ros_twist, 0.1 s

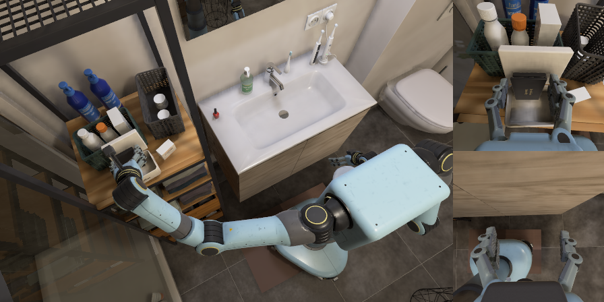R 278 -239 713, 50 0 -86, 1 -100 0, 104. L 492 688 1313, 80 3 -60, 5 -100 1, 74. Camera 19 517 2094, 39 -15 -91, -46 -89 -5

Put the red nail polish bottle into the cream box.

right_twist: {linear: {x: 0.000, y: 0.000, z: 0.000}, angular: {x: 0.00, y: 0.00, z: 0.00}}
right_gripper: {position: 0.104}
left_twist: {linear: {x: -0.027, y: 0.001, z: 0.019}, angular: {x: 0.00, y: 0.00, z: 0.00}}
left_gripper: {position: 0.074}
